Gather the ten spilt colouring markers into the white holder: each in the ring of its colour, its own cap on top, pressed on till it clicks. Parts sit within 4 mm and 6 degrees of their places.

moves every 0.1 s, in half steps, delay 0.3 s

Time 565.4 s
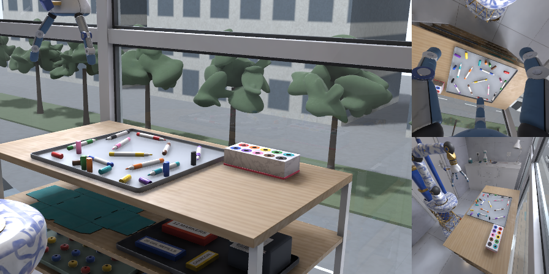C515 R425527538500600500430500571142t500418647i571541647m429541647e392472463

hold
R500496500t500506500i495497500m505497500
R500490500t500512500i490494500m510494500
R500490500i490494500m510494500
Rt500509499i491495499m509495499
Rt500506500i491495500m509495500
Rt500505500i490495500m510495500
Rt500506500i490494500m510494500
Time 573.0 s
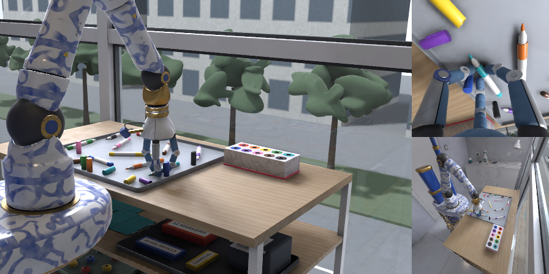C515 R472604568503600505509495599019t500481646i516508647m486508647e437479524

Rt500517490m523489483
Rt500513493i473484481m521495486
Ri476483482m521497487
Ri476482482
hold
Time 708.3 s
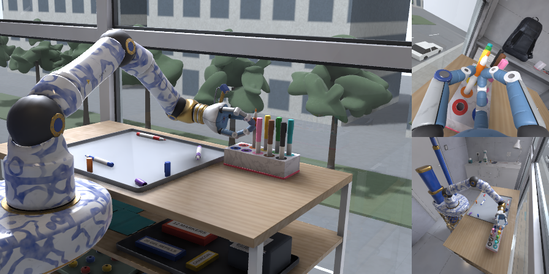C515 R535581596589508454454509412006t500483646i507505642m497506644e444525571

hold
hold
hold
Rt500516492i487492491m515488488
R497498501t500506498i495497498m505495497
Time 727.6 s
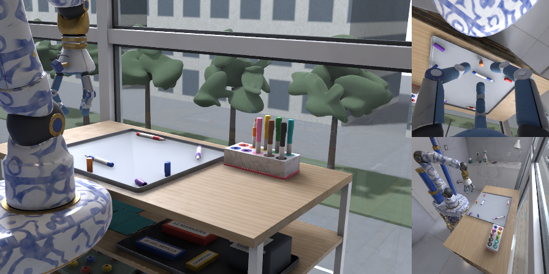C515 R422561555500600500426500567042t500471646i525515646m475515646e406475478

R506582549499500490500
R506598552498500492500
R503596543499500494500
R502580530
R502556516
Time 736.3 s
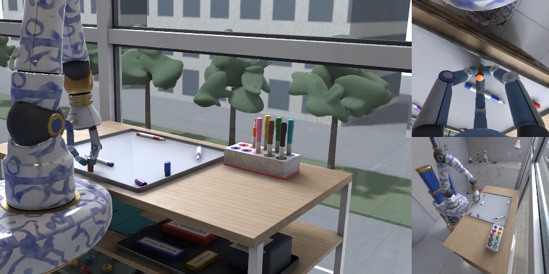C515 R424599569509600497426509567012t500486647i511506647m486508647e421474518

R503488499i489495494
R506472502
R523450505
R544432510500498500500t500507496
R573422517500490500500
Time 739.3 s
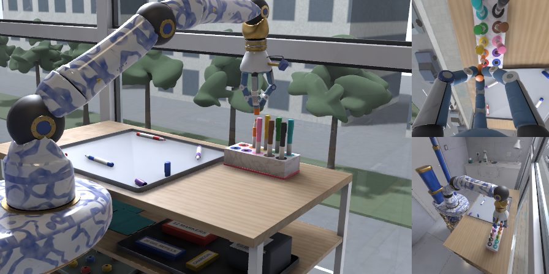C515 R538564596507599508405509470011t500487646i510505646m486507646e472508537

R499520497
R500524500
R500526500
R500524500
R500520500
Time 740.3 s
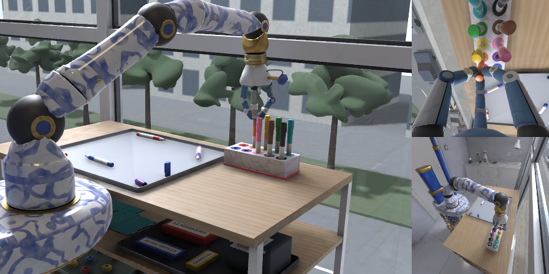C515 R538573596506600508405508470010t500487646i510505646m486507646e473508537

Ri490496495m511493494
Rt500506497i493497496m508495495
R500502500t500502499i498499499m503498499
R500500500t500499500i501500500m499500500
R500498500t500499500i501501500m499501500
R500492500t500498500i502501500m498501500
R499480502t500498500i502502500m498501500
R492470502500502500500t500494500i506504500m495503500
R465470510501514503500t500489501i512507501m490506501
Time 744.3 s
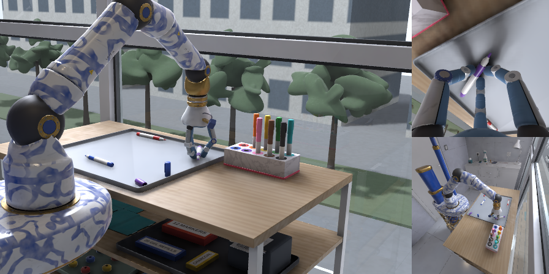C515 R495605608500600506400500502017t500481647i512508646m485509647e458500544

R500502500t500524487i476484481m526485481
R500490500t500522488i480485483
R500474500i481486484
R505444496499498497500
R510420492497494491500
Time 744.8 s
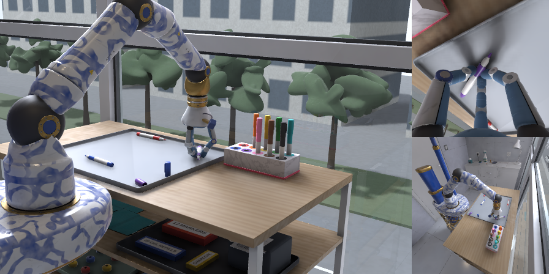C515 R496605608500600506400500502006t500484646i505506643m494506643e458500544

R516408487484480473500
R523408484470464454500
R525422483456454443500
R529440481447452439500
R532456480437454439500
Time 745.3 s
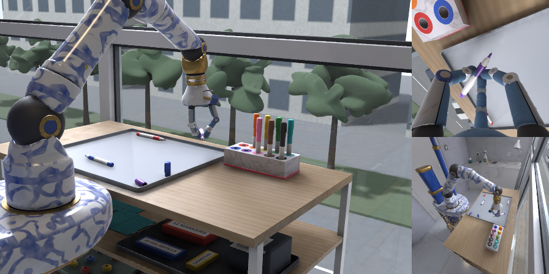C515 R499587606513599500401513491006t500484646i505506643m494506643e453494541

R533468479430456442500
R536476481424462445500
R540484479418468446500e463552567
R547492476415474451500e471564570
R550498471417482455500
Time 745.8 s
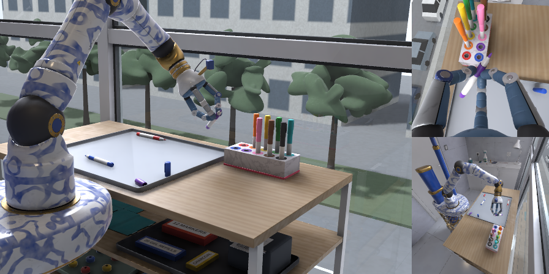C515 R508573599565570470431537438006t500484646i505506643m494506643e439493549

R558506466433490463500
R560514467453496474500
R548516474473498487500
R533514483
R515508491498500499500
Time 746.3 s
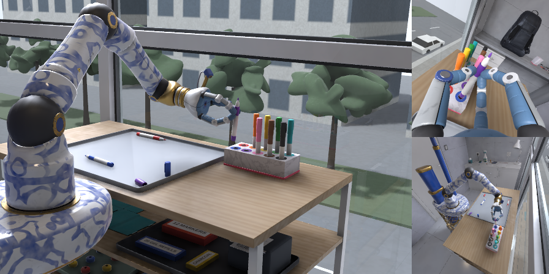C515 R523571591588514454453506412006t500484646i505506643m494506643e434508565

hold
R500500500
hold
R500500500
R500506500498500499500
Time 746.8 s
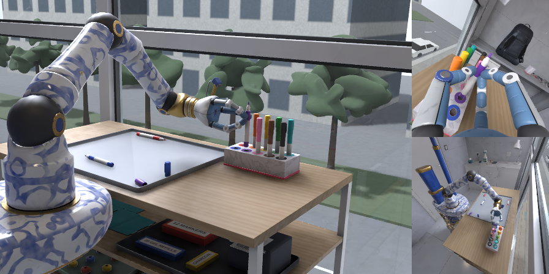C515 R529573588588506454454500411006t500484646i505506643m494506643e437514567

R502510501497500498500
R502510501
R500510500
R498510499
R500510500
R500506500
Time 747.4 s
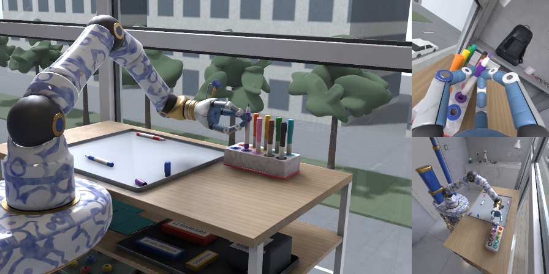C515 R529574588588505454454500411006t500484646i505506643m494506643e437516568

hold
hold
R500510500
R500522500
R500532500
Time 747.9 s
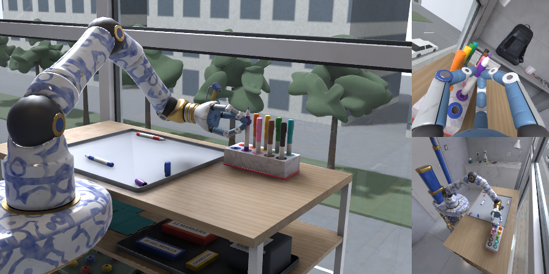C515 R529576588588505454454500411006t500484646i505506643m494506643e437517569

R500536500
R500530500
R500520500
hold
hold
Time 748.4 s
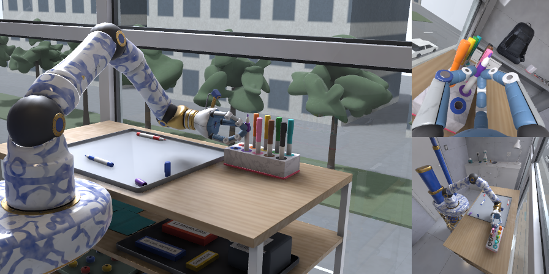C515 R529582588588505453453500411006t500484646i505506643m494506643e438521571

hold
Rt500518490i485488487m516488487
R499498502t500506496i498495496m502495496
R495496504t500492500i514505502m486505502
R489496505t500487501i520508503m480508503
R483492508t500487501i521509504m481508504
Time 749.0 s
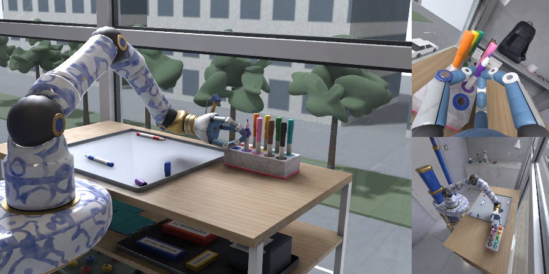C515 R529585588588505454454500411006t500484646i505506643m494506643e438523572

R477486509504500498500t500492501i513506502
R470480506526502498500t500498500i505502501m496503501
R467476502551506495500m499501500
R466476497575512492500i499500500
R467480492591518488500i499500500
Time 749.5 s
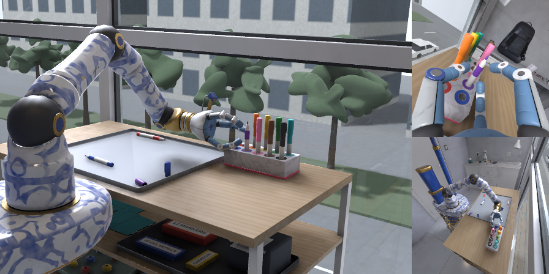C515 R525583590589505454454501411042t500470646i525514646m475514646e436522572

R468482486597524487500
R470486483597530487500
R472488481595536486500
R470490480594542488500
R471492479591548488500
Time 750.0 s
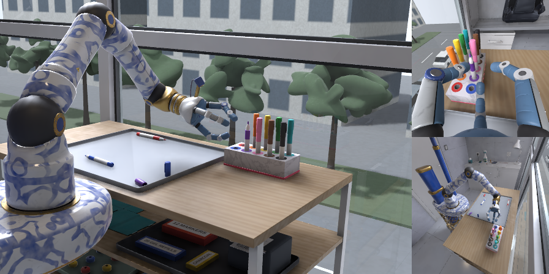C515 R516578589584529455447559439043t500470646i526515646m475515646e432506563

R469494477589552489500
R469496475585556491500
R469496475582562492500
R468498472580568495500
R467500471576570497500
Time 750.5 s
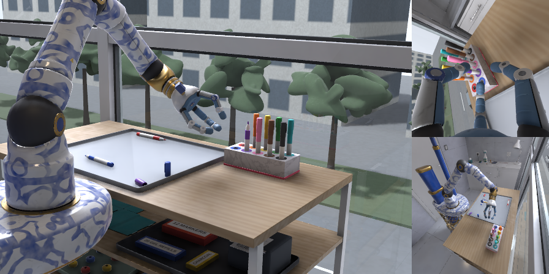C515 R508577584573556460451583527043t500470646i525515646m475515646e429493551

R466502468570572498500
R464504467566576498500
R462506468564582501500
R463506466560584503500
R462508463553586506500
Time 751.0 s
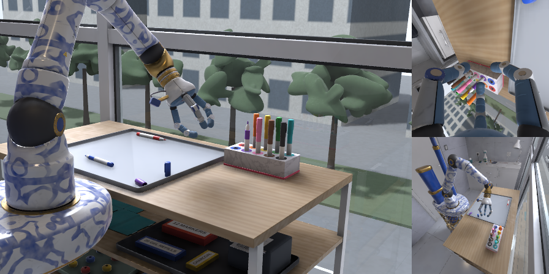C515 R498577577555577469496540592043t500470646i525515646m475515646e427483538

R459510461549588509500
R457512460544590510500
R456514457540592512500
R455518456533592515500
R451522454530592517500
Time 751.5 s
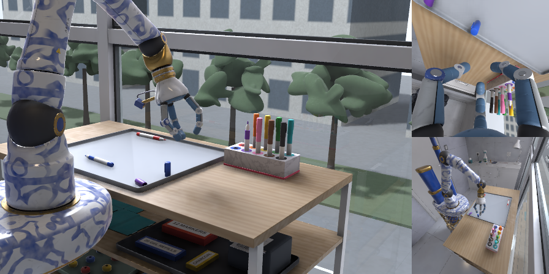C515 R487580568533592480566492575043t500470646i525515646m475515646e425477525

R448528452526590519500
R446534448521586519500
R448542452513570516500
R454546458507548512500
R468542472503524507500
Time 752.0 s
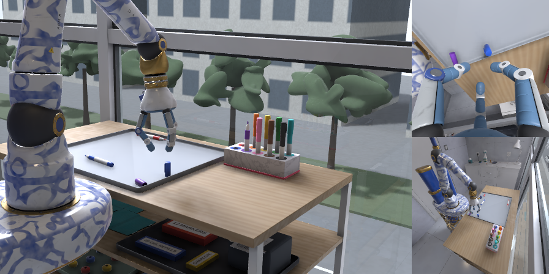C515 R474585556509599492599490495043t500470646i525515646m475515646e424474512

R485532486
R496518495499500502500
hold
hold
hold
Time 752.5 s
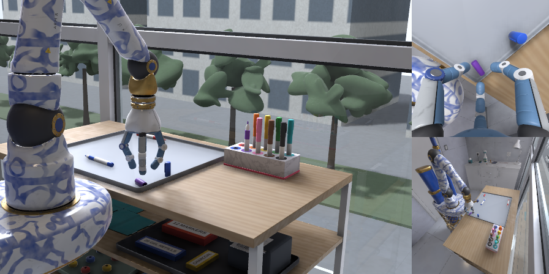C515 R463596547499600498591500458043t500470646i525515646m475515646e424473510

R496500495500492500500i499499500m501499500
R490502489502486501500t500506498i492495497m508495497
R488504485502484501500t500502500i498499500m501499500
R492504487500486500500t500505499i494497498m506497498
R494512494500490500500t500510497i487493495m513493495
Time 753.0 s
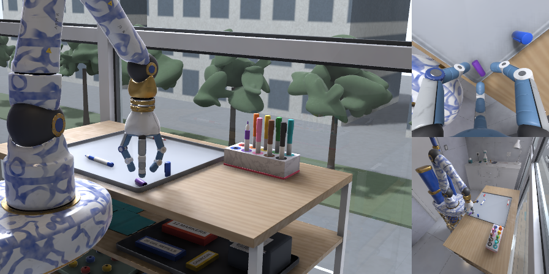C515 R463597546499600498592501461042t500470646i525514646m475514646e424473510

R498520496t500501500i499499500m501500500
R500526500t500496501i505503502m495503502
R500526500t500493503m491505504
R500522500
R500514500
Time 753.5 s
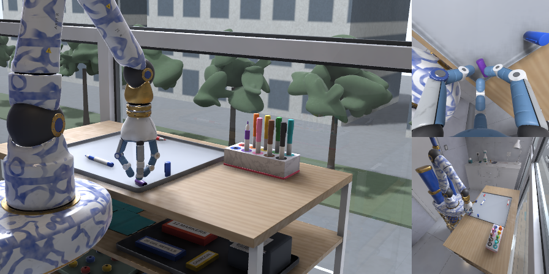C515 R461600544498600498595501469022t500478644i515509644m484509643e424473510

R500506500
hold
Rm498503501
Ri501501501
Rt500503500i499499501m502501501
Rt500506500i497498501m504499501
Ri496498500m504499500
Rt500506500i496498500m505498500
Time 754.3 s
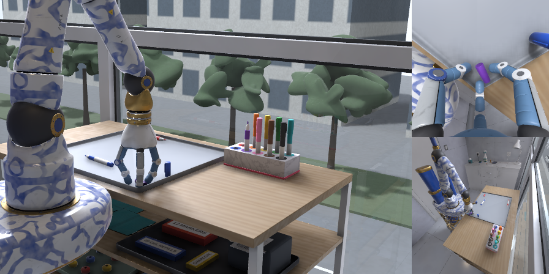C515 R461604544498600498595501469036t500473647i523513646m478512646e426474515

Rt500506500i496498500m505497500
Rt500506500i496498500
Rt500506500i496498500m505497500
Rt500506500i500501500m505497500
Rt500500499m505497500
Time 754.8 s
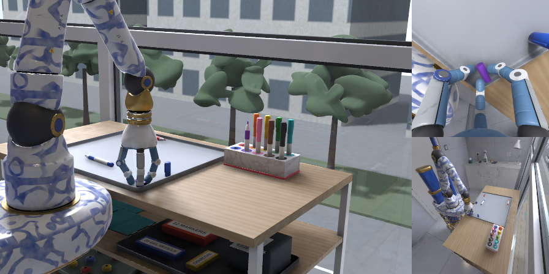C515 R461604544499600499595501469025t500481647i519511646m483510647e426474515

Rt500499499m506497499
Ri500499500m506497499
hold
Rt500504499i495497498m505498497
Rt500510496i487493494m513493492
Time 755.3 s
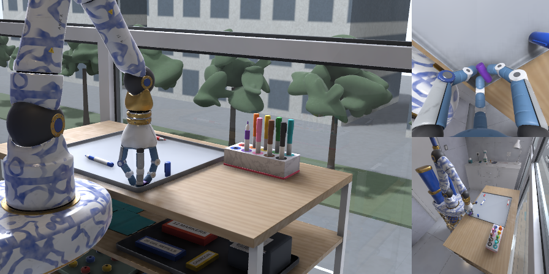C515 R461604544498600498595501469018t500484647i519511647m488506647e426474515

Rt500516492i479489489m520489486
Rt500514492i478488488m521490486
Rt500513493i478487487m517494489
Ri479487488m518494489
hold
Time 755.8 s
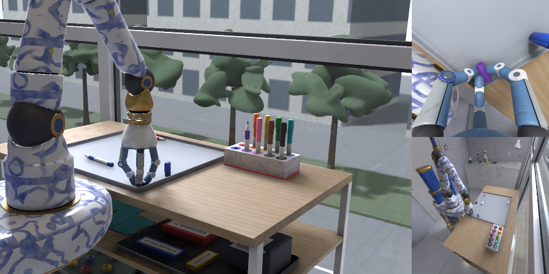C515 R461604544498600498595501469009t500489645i518510646m493501644e426474515

hold
R500488500
R503472502
R513446513498496499500
R524424525496488495500
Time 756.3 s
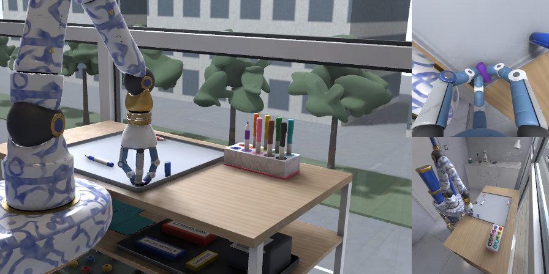C515 R461604544498600498595501469008t500490644i517510646m494500644e426474515

R538418537490464486500
R547424548483438479500
R550436552475420476500
R548448551469412475500
R547458548462412478500
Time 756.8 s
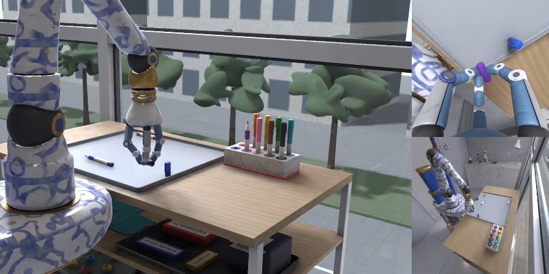C515 R466589549503600495598496481008t500490644i517510646m493500644e423473506

R545464549457414479500
R544468546450414481500
R544472543444416483500m518494488e493516562
R544476543439422487500
R544478543436426489500
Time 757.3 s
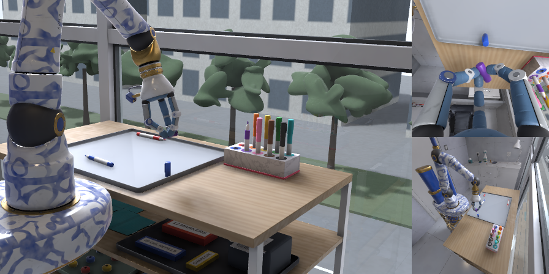C515 R480576562532592479580485558008t500490644i517510646m494500644e423474515

R545480541429430492500
R544482539425434494500
R546484540421440496500
R547486538416444497500
R549488539412450499500
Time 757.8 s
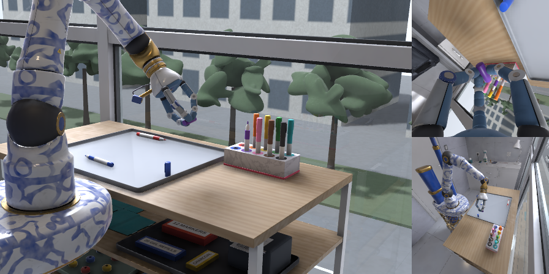C515 R492569572561571465521527594008t500490644i517510646m494500644e422480532

R550490537408456502500i480487488
R552492537405462502500
R555496533405468502500
R560500532404476504500
R566504531406482505500
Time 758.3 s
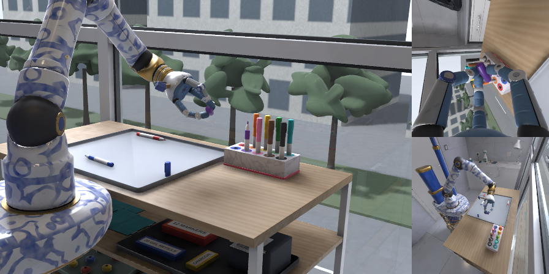C515 R506564582580541456482587547008t500490644i517510646m494500644e425491550

R567510525423488504500
R565516514444494501500
R553518504468498501500
R537516495i480486488
R517508492500498500500
